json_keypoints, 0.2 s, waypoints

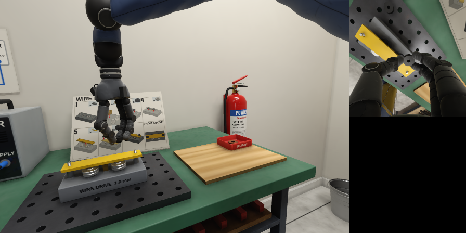R 663 -595 122, 1 0 -100, -32 -95 0, 18, tips 0 -21 176, 15 20 178, -15 19 178. Base. Camera 408 -115 266, 14 -97 -18, -99 -13 -6
{"arm": {"points": [661.1, -594.6, 242.1, 668.9, -576.9, 122.1, 656.6, -613.1, 122.1], "thumb": [0.0, -21.2, 175.9], "index": [15.2, 19.8, 177.9], "middle": [-15.2, 19.4, 177.7]}, "base": [0.0, 0.0, 0.000]}

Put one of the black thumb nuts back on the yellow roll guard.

{"arm": {"points": [617.0, -579.7, 240.8, 617.3, -567.5, 120.8, 617.2, -590.8, 120.7], "thumb": [0.0, -8.4, 171.0], "index": [15.2, 9.1, 174.5], "middle": [-15.2, 8.6, 173.8]}}
